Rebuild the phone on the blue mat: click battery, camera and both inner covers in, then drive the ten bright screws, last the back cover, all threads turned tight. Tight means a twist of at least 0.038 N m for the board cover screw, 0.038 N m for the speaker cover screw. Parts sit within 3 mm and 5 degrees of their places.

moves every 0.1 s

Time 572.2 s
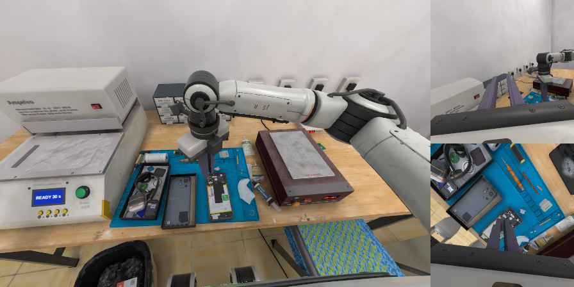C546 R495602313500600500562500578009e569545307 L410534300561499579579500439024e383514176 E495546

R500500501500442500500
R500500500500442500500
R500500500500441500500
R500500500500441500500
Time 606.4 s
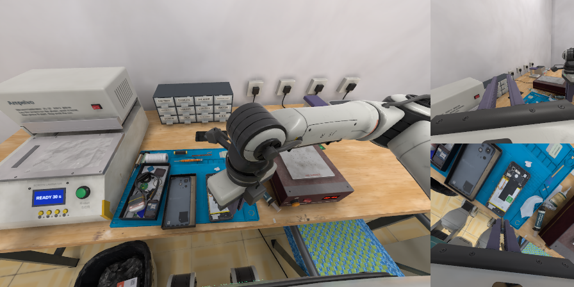C546 R514603286500600500590500543009e586545304 L410534300561499579579500439024e383514176 E495546

R500501500500559500500
R500501500500559500500
R500501500500559500500e501497500
R500501500500559500500
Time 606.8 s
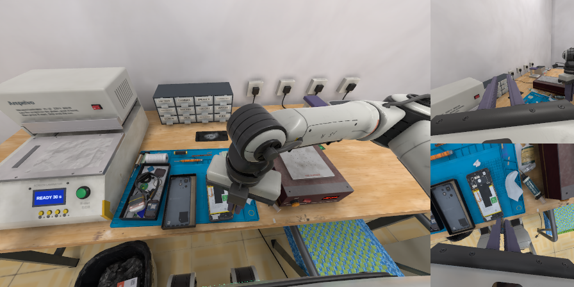C546 R514603286500600500590500457009e586545304 L410535300561499579579500439024e382514176 E495546

R499501500500554500500
R499501500500533500500
R500501500500512500500
hold
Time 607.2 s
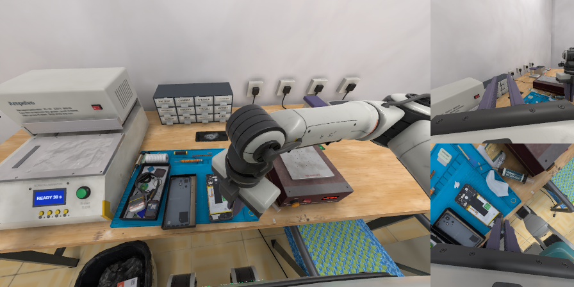C546 R514603286500600500565500424009e586544304 L410535300561499579579500439024e382514176 E495546

hold
R499500500
R499498500499495500500
R499498500500475500500
R500499500500453500500
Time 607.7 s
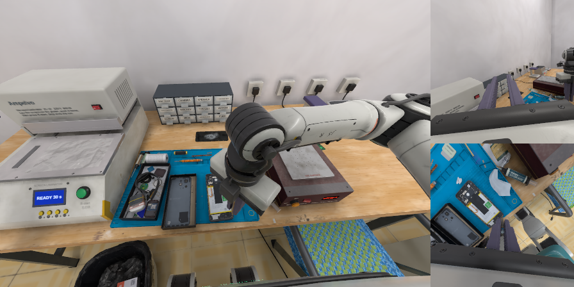C546 R513603286500600500571500429009e586544304 L410535300561499579579500439024e382514176 E495546

R501500500500444500500
R501500500500442500500
R500500500500441500500
R500500500500442500500
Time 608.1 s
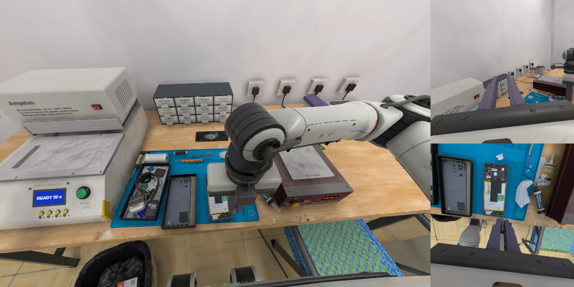C546 R513603286500600500598500518009e586545304 L410535300561499579579500439024e382514176 E495546

R500500501500442500500
R501500501500441500500e503498500
R500500500500441500500
R500500500500442500500
